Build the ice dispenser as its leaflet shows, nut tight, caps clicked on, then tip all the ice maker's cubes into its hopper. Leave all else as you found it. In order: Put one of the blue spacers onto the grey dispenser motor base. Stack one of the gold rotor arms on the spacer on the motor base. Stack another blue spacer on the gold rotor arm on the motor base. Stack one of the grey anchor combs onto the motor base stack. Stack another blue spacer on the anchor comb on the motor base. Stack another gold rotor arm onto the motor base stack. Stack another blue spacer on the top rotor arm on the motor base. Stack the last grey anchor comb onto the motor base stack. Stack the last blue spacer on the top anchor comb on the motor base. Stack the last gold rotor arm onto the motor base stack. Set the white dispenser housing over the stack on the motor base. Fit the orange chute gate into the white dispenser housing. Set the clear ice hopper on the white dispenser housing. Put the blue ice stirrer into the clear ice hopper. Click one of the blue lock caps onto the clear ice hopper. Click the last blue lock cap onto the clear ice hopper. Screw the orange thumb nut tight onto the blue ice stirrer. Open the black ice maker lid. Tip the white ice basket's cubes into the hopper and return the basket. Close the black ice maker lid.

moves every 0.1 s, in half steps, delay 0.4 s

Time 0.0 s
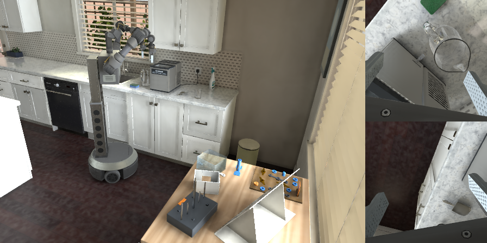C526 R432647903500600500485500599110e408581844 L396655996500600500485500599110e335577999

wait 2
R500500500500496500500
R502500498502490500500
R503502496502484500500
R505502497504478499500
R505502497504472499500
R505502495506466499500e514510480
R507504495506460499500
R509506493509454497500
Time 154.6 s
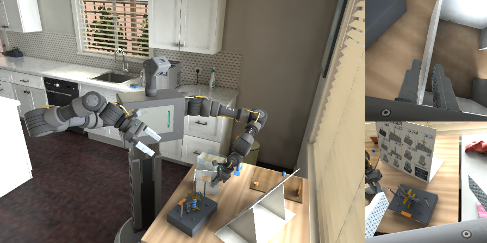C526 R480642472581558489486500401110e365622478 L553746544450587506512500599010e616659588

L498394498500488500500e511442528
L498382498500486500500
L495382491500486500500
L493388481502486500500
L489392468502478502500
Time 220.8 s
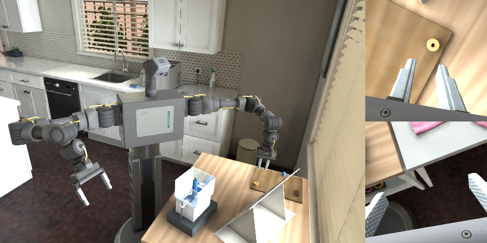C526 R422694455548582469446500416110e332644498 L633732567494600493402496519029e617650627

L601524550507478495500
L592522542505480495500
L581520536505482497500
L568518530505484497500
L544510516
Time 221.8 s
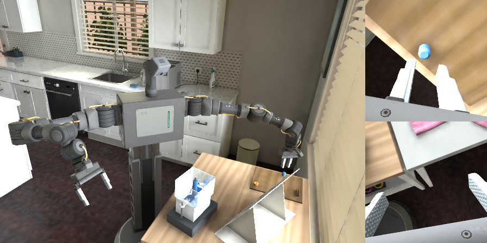C526 R422694455548582469446500416110e332644498 L677743591500600501401500485029e619656602

hold
L500500498
L500500498
hold
hold
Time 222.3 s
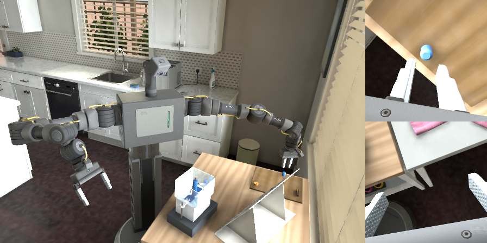C526 R422694455548582469446500416110e332644498 L678743590500600501401500485029e619656602

hold
L500526502498500500500
L500550502
L499560504
L500552500
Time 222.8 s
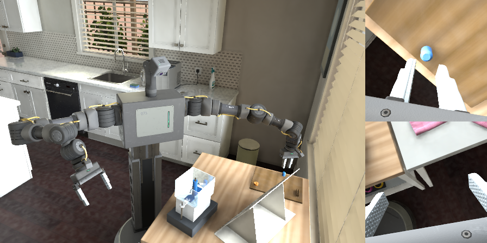C526 R422694455548582469446500416110e332644498 L678744590500600501401500485029e619656601

L502536502
L500518500
hold
L500500500
hold
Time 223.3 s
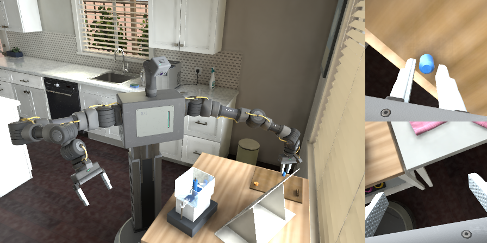C526 R422694455548582469446500416110e332644498 L678756590500600500401500485029e617665599

hold
hold
L500500500500500500471
hold
hold
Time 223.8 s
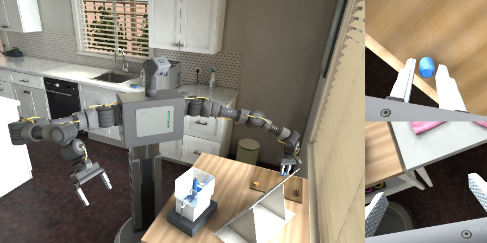C526 R422694455548582469446500416110e332644498 L678756590500600500401500485029e617666598

hold
L494476499500498500500
L487436494500494500500
L472416483500484502500
L450428469500476502500
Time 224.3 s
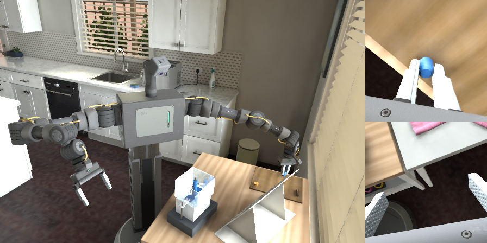C526 R422694455548582469446500416110e332644498 L678756590500600500401500485019e617666598

L432446456500468502500
L422456446500464500500
L415462439500462500500
L409464438500462500500
L407464438500462502500
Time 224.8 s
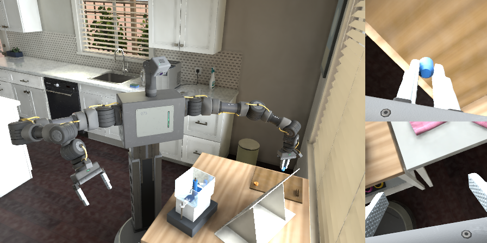C526 R422694455548582469446500416110e332644498 L669741585500600500405500470019e619652613

Re500500502 L407464438500462502500e501484496
L409466438500462502500e499472484
L407466436500460502500e500464474
L407466438500462502500e500464462
L407464438502462502500e500458453
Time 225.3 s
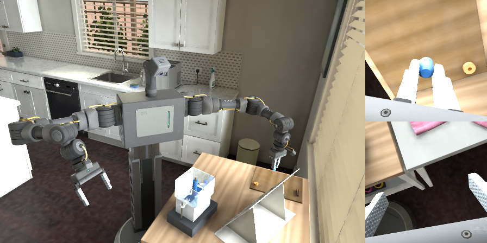C526 R422694455548582469446500416110e332644498 L649732571501600500418501443019e618650621

R500500500 L407464438500462502500e499460449
L407464438500462502500e496458442
L409466440500462502500e494456442
L409466438500462502500e489452433
L409464438500462502500e484452426
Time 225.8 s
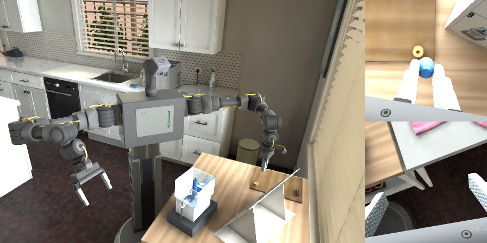C526 R422694455548582469446500416110e332644498 L624722554501600500444501417019e619639611

L409464438500462502500e481456424
L409464438500462502500e475458421
L409464438500462502500e467448419
L409464438500462502500e461448418
L411464440500462500500e457456418
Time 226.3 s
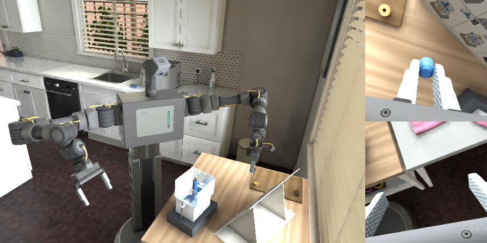C526 R422694455548582469446500416110e332644498 L603714540501600500471500404019e616630598

L411464440500462500500e455466419
L409464438500462500500e451468421
L409464438500462502500e442460423
L411464438500462502500e433454428
L411464440500462500500e431458431
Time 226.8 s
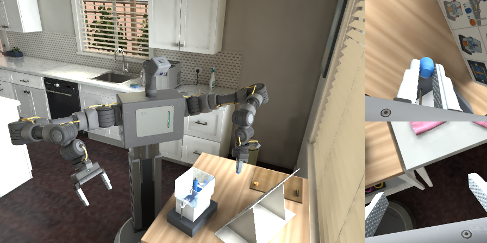C526 R422694455548582469446500416110e332644498 L578704523501600500507500400019e605616573

L411464440500462500500e430472433
L411464440500462500500e430478435
L411464438500462502500e427482439
L409466438498462502500e418474443
L409466440498462500500e409468450
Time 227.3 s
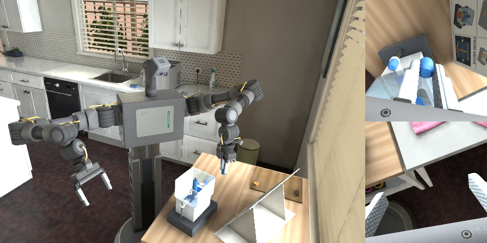C526 R422694455548582469446500416110e332644498 L557696508501600501536500407019e592608558

L409462440500462500500e405474451
L409464440500462500500e406488454
L414472443500462500500e408492458
L422488446498462500500e411494465
L435518454498464500500e429512466
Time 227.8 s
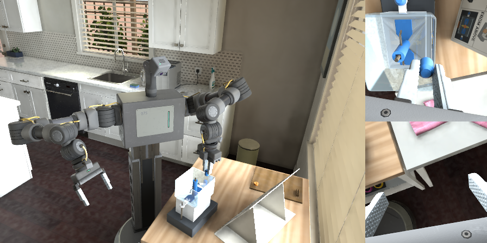C526 R422694455548582469446500416110e332644498 L532686491500600501567500426019e567600540

L447556465498472502500e452540459
L466588476500480502500
L486606487500486500500
L499612496500488500500
L502614500498488500500
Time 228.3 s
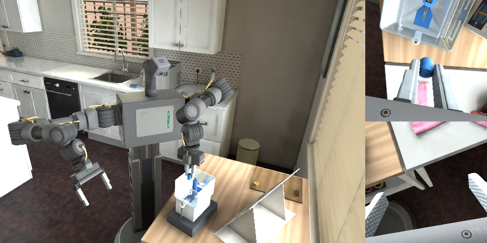C526 R422694455548582469446500416110e332644498 L513687479500600500587500450019e547602530

L502590502
L502546502500496500500
hold
hold
hold
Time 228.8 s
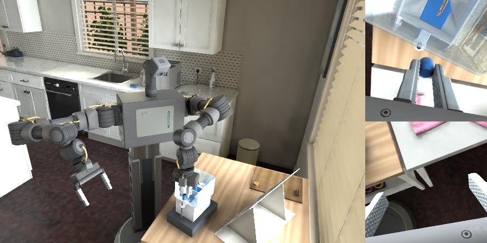C526 R422694455548582469446500416110e332644498 L511712477500600500592500460019e547618523

hold
hold
L500498502
hold
hold
hold
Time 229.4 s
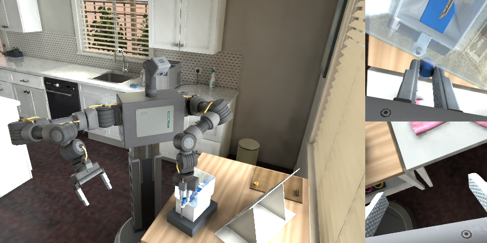C526 R422694455548582469446500416110e332644498 L511715477500600501592500461019e548622521

L494506511
L486514520
L487518518
L492516511
L497510504
hold
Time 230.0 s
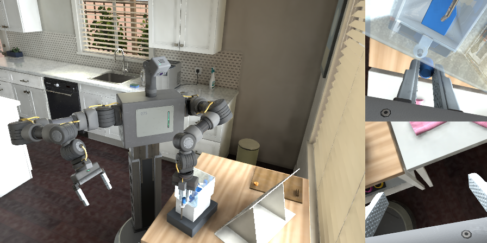C526 R422694455548582469446500416110e332644498 L510716479500600501592500461019e548623521

L500502500
hold
hold
hold
hold
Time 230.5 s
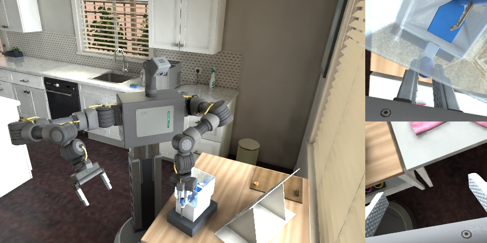C526 R422694455548582469446500416110e332644498 L509719480500600501592500461019e548624521

L500504500
L500508500
L500512500
L500512500
L500512500
L500512500
L502512502
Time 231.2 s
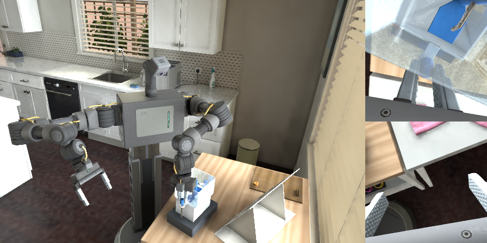C526 R422694455548582469446500416110e332644498 L509720480500600501592500461019e548625520

L502514502
L502520502
L502522500
L502528500
L502532500
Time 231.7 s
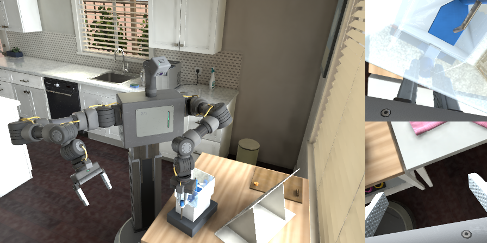C526 R422694456548582469446500416110e332644498 L509722480500600500592500461019e548627520

L501502496500500500500
L502502498
hold
L500502498500500500500
hold
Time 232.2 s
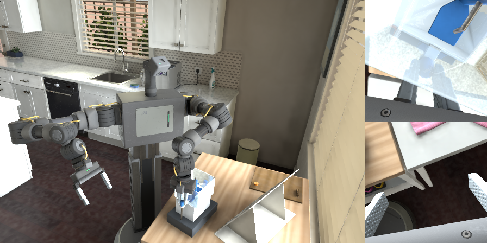C526 R422694456549582469446500416110e332644498 L509722480500600499592500461019e549627520

hold
L500502500
L500500500
L500496500
L500494500
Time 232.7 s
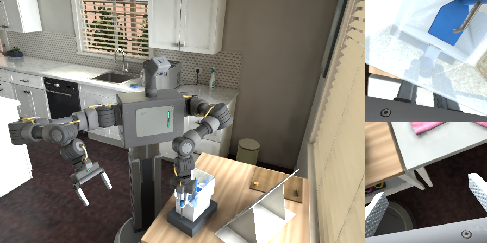C526 R422694456548582469446500416110e332644498 L509722480500600500592500461019e549627520

L500500500
hold
hold
hold
hold
hold
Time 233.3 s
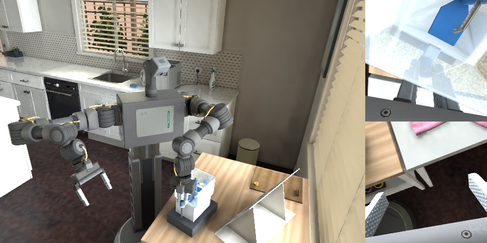C526 R422694455548582469446500416110e332644498 L509722480500600500592500461019e549627520

L500500500500500500510
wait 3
L502500502500500500506
L502472502
L500430500500502500500
L500396500500504500500
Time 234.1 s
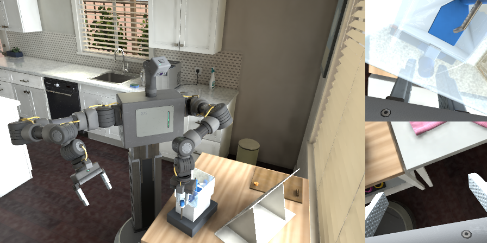C526 R422694455548582469446500416110e332644498 L509722480500600500592500461029e549627520

L498388502500504500500
L503390505500504500500e493424529
L509392508500504500500e487412538
L527408521500508500500e508418546
L554434540500512500500e542438552
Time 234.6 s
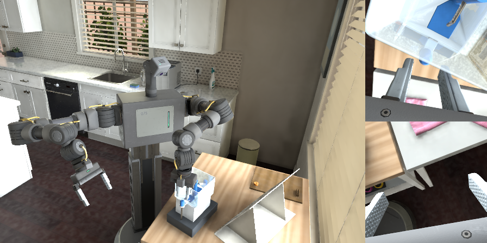C526 R422694455548582469446500416110e332644498 L509707480500600500591500459035e549616524

L574474553500514500500
L587508561502514500500
L589532562502514500500
L587540559500514500500
L583538559500514498500e581514546
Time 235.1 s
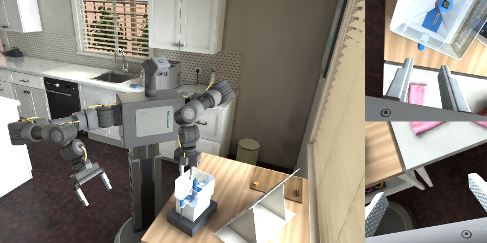C526 R422694455549582469446500416110e332644498 L514686484500600500589500454035e552600533

L583538563500514498500e581522548
L583538563500512500500
L585540561502512500500
L587540561502512500500
L585538561500514500500
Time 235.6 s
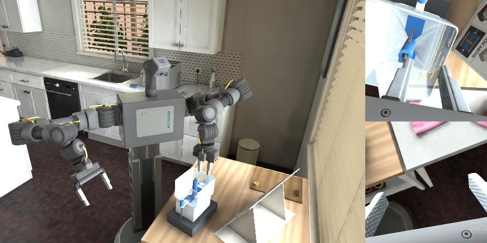C526 R422694455549582469446500416110e332644498 L538693501500600500582500442035e578603547

L583538561500514500500e564526568
L585538561500514498500e559526571
L583536561500512498500e553530572
L585538561500512498500e552536576
L583540559500512500500e546534577
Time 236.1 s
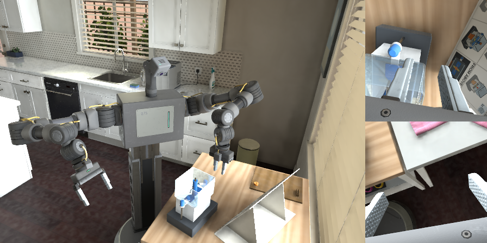C526 R422694455549582469446500416110e332644498 L559703517500600500574500433035e597611563

L583542561500514500500
L581546560500514500500
L579548558500512498500
L578554556500512498500
L576558554500514500500e526566573
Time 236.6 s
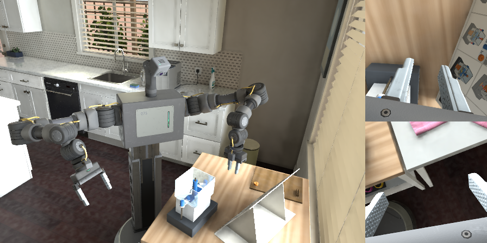C526 R422694455549582469446500416110e332644498 L581713532500600500566500425035e610620583

L576560555500514500500e522566575
L576562555500512500500e515562567
L574562553500512498500e510556561
L572562553500512498500e506556560
L572562553500514498500e503548553
